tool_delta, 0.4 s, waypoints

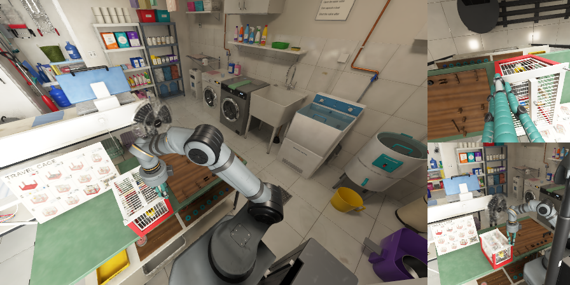R -238 636 350, 0 100 0, -29 0 -96, 23. Base. Camera 847, 0 66 75, 100 0 0

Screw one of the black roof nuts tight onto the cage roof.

R501501498500500504477 B500500500
